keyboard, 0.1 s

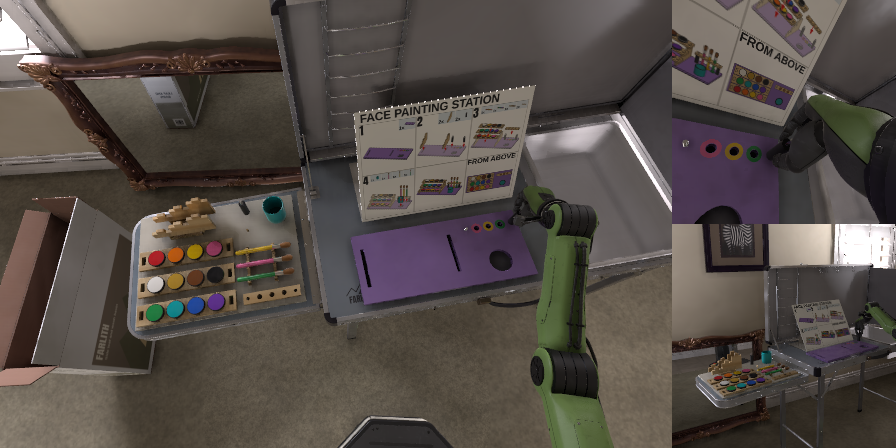R 440 840 396, 0 100 0, 20 0 98, 11, tips 14 29 125, 17 66 125, 6 45 70, -10 42 62. Base. Camera 1691, -2 91 41, 100 2 0

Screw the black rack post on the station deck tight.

> x7 thumb -4 3 0 index 3 -3 0
